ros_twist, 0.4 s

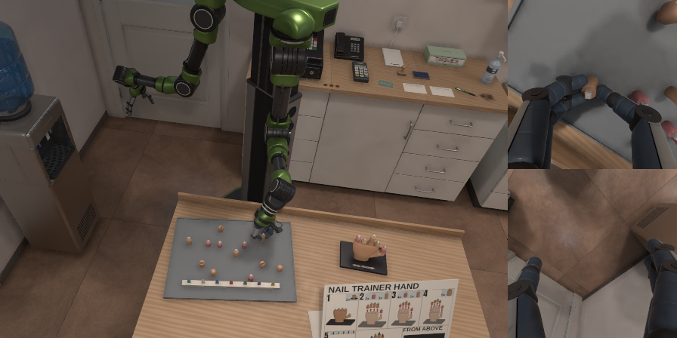R 248 -611 864, 0 0 -100, 100 0 0, 126, tips 0 -75 146, 12 74 147, -12 74 147. L 360 439 901, 0 0 -100, 100 -8 0, 9, tips 0 12 144, 12 -14 146, -12 -14 146. Base. Camera 1063 1015 2182, -52 -48 -71, -72 69 6

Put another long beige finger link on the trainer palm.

right_twist: {linear: {x: 0.000, y: 0.000, z: 0.000}, angular: {x: 0.00, y: 0.00, z: 0.00}}
right_gripper: {position: 0.126}
right_thumb: {thumb_x: 0.000, thumb_y: 0.000, thumb_z: 0.000}
right_index: {index_x: 0.000, index_y: 0.000, index_z: 0.000}
right_middle: {middle_x: 0.000, middle_y: 0.000, middle_z: 0.000}
left_twist: {linear: {x: 0.000, y: -0.001, z: 0.037}, angular: {x: 0.00, y: 0.00, z: 0.00}}
left_gripper: {position: 0.000}
left_thumb: {thumb_x: 0.000, thumb_y: 0.006, thumb_z: 0.004}
left_index: {index_x: 0.000, index_y: 0.000, index_z: 0.000}
left_middle: {middle_x: 0.000, middle_y: 0.000, middle_z: 0.000}
cmd_vel: {linear: {x: 0.000, y: 0.000}, angular: {z: 0.000}}
